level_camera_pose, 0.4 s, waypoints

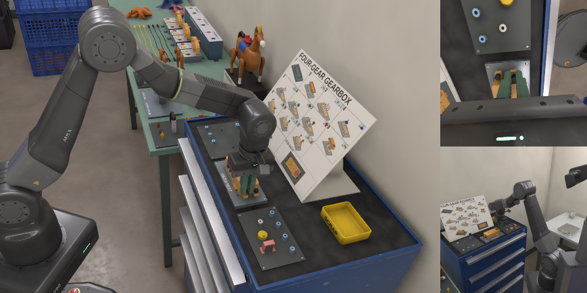R 114 716 724, 0 100 0, -95 0 -31, 9. Base. Camera 771, 4 62 78, 100 -6 0
R529679431500600500405500469009 B500500500

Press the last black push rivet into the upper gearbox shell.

R529680431501600500405500470000
